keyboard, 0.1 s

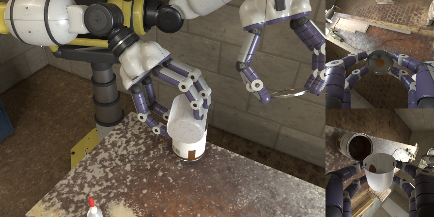R 56 577 653, 63 65 -42, 63 -75 -21, 91, tips 30 -58 235, 29 58 235, -29 58 235, -29 -56 234. L 284 442 593, 20 81 -55, -95 29 8, 84, tips 30 55 234, 29 -55 234, -29 -53 234, -29 55 234. Camera 779, -1 64 77, 100 1 0

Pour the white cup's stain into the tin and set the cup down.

R> d4 r2 w5 k5 q3 j2 x15 L> x15 index 0 1 0
